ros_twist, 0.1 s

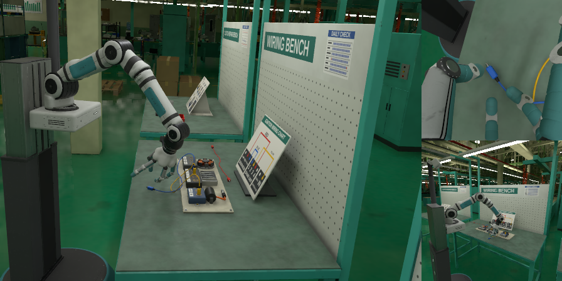R 529 -123 899, -41 31 -86, 78 -37 -50, 44, tips 0 -30 146, 113 -37 129, 17 24 146, -18 24 146, -113 -37 129. Base. Camera 895 -1758 1531, -8 96 -27, 99 10 6

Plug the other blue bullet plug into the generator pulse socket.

twist: {linear: {x: -0.019, y: -0.015, z: -0.026}, angular: {x: -0.06, y: 0.27, z: -0.37}}
gripper: {position: 0.044}
thumb: {thumb_x: 0.000, thumb_y: 0.000, thumb_z: 0.000}
index: {index_x: 0.000, index_y: 0.000, index_z: 0.000}
middle: {middle_x: 0.000, middle_y: 0.000, middle_z: 0.000}
ring: {ring_x: 0.000, ring_y: 0.000, ring_z: 0.000}
little: {little_x: 0.000, little_y: 0.000, little_z: 0.000}
cmd_vel: {linear: {x: 0.000, y: 0.000}, angular: {z: 0.00}}
